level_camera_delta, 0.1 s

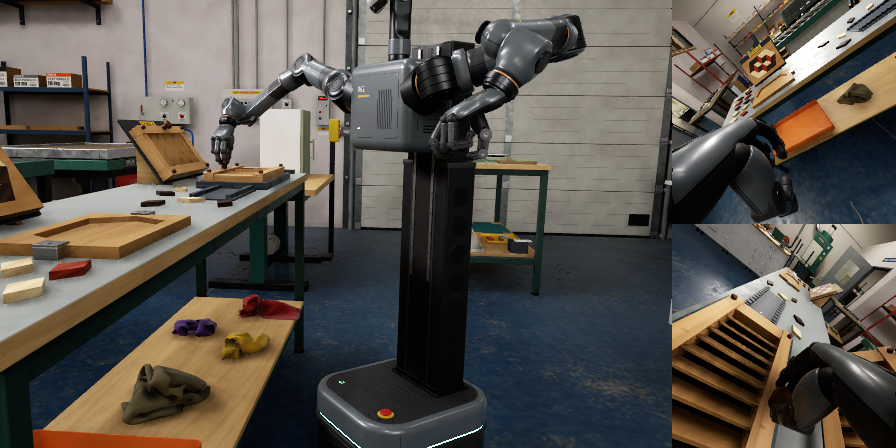R -407 118 2084, -2 100 -2, -23 -2 -97, 21, tips 17 27 123, 25 64 124, 6 65 125, -13 40 64. L 228 56 1038, -1 100 0, 99 1 11, 12, tips 18 -27 107, 26 -66 109, 6 -44 75, -13 -40 67. Base. Camera 1051, 0 17 99, 100 -2 0

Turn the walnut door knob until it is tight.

R498499501500555501485t506541481i498478491m500476488r500500497 L500500500500500500499t500500500i500500500m500500500r500500500 B500500500
